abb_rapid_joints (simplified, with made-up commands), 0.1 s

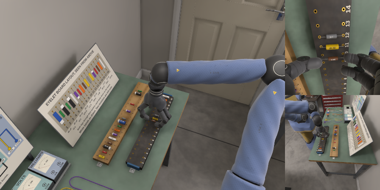R joints 5 128 -3 116 -68 46 -52, 509 -561 894, -3 20 -98, -100 9 5, 42, tips 0 -34 159, 15 33 160, -15 30 160. Torso joints 354. Base. Camera 232 147 1945, 28 -60 -75, -91 -42 0
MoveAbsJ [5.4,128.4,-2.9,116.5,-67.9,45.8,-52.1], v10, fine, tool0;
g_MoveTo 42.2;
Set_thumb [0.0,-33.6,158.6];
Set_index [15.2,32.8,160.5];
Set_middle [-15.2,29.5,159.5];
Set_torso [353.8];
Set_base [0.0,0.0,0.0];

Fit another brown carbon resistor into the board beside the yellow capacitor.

MoveAbsJ [5.4,128.1,-3.1,116.8,-67.7,45.4,-51.9], v30, fine, tool0;
g_MoveTo 27.2;
Set_thumb [0.0,-32.0,157.8];
Set_index [15.2,29.4,159.7];
Set_middle [-15.2,29.7,159.5];
